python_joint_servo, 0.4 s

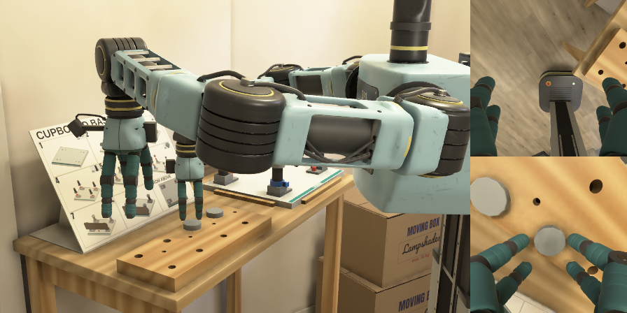R joints 80 56 -91 104 -98 83 129, 467 -240 45, -1 0 -100, -17 99 0, 40, tips 19 -28 131, 19 28 131, -19 29 131, -19 -28 131. L joints 98 31 -85 86 -84 99 -35, 513 122 208, 0 0 -100, 0 -100 0, 112, tips 19 66 131, 19 -66 131, -19 -66 131, -19 66 131. Torso joints 737. Base. Camera 287 961 512, 6 -96 -27, -100 -6 0
right.servo_j([1.393, 0.970, -1.588, 1.809, -1.706, 1.440, 2.249])
right.gripper.move(0.040)
right.move_thumb(0.019, -0.028, 0.131)
right.move_index(0.019, 0.028, 0.131)
right.move_middle(-0.019, 0.029, 0.131)
right.move_ring(-0.019, -0.028, 0.131)
left.servo_j([1.705, 0.544, -1.490, 1.499, -1.468, 1.728, -0.604])
left.gripper.move(0.112)
left.move_thumb(0.019, 0.066, 0.131)
left.move_index(0.019, -0.066, 0.131)
left.move_middle(-0.019, -0.066, 0.131)
left.move_ring(-0.019, 0.066, 0.131)
torso.move(0.737)
base.move(0.000, 0.000, 0.000)

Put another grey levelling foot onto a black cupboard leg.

right.servo_j([1.388, 0.976, -1.590, 1.812, -1.712, 1.432, 2.245])
right.move_thumb(0.019, -0.029, 0.131)
right.move_index(0.019, 0.029, 0.131)
left.servo_j([1.704, 0.544, -1.490, 1.498, -1.468, 1.728, -0.604])
